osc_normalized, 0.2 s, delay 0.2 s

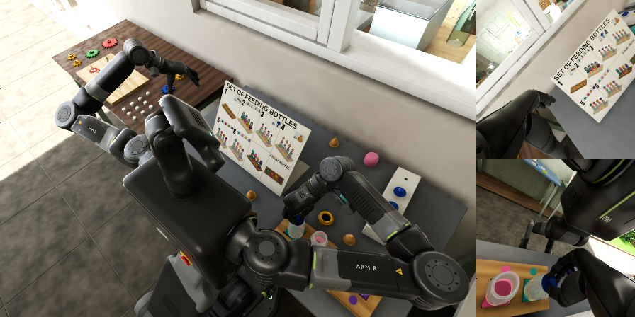R 226 -180 155, 0 0 -100, -86 50 0, 10, tips 14 31 124, 23 57 125, 6 55 125, -11 43 56, -22 41 51. L 329 433 293, 0 -1 -100, -94 34 0, 96, tips 15 12 123, 21 -106 124, 4 -106 125, -13 -107 122, -28 -104 102. Base. Camera -105 -338 974, 38 45 -81, 67 -74 -10

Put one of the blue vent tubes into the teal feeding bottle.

[0.000, 0.000, 0.000, 0.000, 0.000, 0.000, 0.74, -0.001, -0.053, 0.011, 0.004, 0.033, 0.008, 0.000, 0.031, 0.010, 0.000, 0.000, 0.000, 0.000, 0.000, 0.000, 0.000, 0.000, 0.000, 0.000, 0.000, 0.000, -1.00, 0.000, 0.000, 0.000, 0.000, 0.000, 0.000, 0.000, 0.000, 0.000, 0.000, 0.000, 0.000, 0.000, 0.000, 0.000, 0.000, 0.000, 0.000]
